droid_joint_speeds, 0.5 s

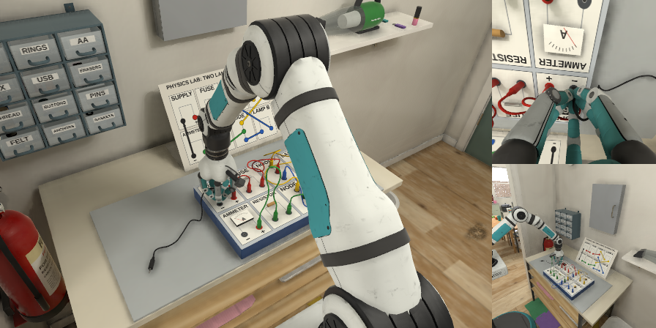R joints 7 46 92 0 42 -51, 635 -71 89, 1 0 -100, 72 69 0, 2, tips 0 -10 147, 10 -4 148, 5 7 147, -5 6 146, -12 -5 148. Torso joints 729. Base. Camera -35 255 811, 66 -41 -63, -52 -85 1

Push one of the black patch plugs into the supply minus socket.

[0.00, 0.02, -0.01, 0.00, 0.00, 0.00, 1.00, 0.000, 0.019, -0.013, -0.017, 0.007, -0.013, -0.005, -0.005, -0.006, 0.006, -0.002, -0.006, 0.000, 0.000, 0.000, -0.001, 0.000, 0.000, 0.000]
